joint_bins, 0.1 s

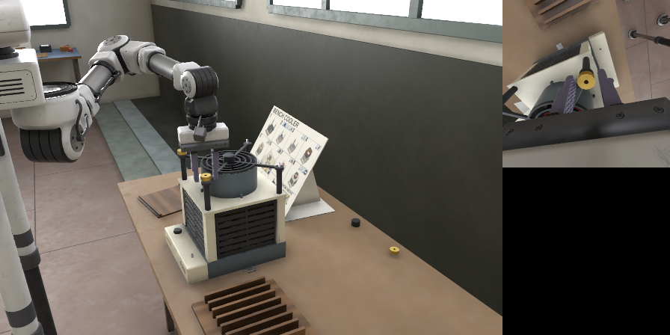R joints -60 108 79 136 70 85 23, 553 -67 292, 0 0 -100, -99 17 0, 35. Torso joints 689. Base. Camera 248 -990 725, 38 83 -40, 90 -43 -2

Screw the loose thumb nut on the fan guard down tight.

129 128 128 128 128 129 86 81 128 128 128 128
